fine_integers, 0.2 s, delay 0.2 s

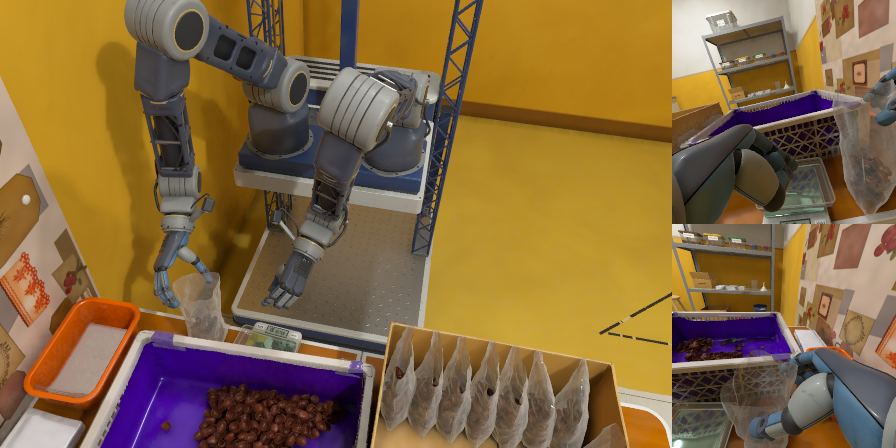R 642 -187 159, 35 60 -72, 87 -50 0, 66, tips 13 0 104, 18 78 105, 3 79 105, -10 79 102. L 607 -48 119, 36 -56 -75, -93 -29 -24, 0, tips 18 -37 68, 15 -40 104, 5 -37 62, -8 -34 56. Camera 1219 199 964, -71 -13 -69, -21 98 2
64196,-18674,15892,-22575,-13007,-9132,6624,1280,-19,10437,1758,7810,10545,343,7921,10522,-1041,7914,10218,60738,-4848,11923,21387,-17200,9970,0,1757,-3685,6777,1479,-3979,10413,494,-3663,6217,-846,-3371,5580

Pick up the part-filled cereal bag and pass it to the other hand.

64421,-18326,15601,-22574,-13023,-9147,5074,1283,876,10442,1755,6989,10540,346,7111,10522,-1038,7097,10217,62850,-3911,16613,19405,-17673,8903,0,1753,-3695,6782,1475,-3932,10492,513,-3608,6265,-844,-3376,5600
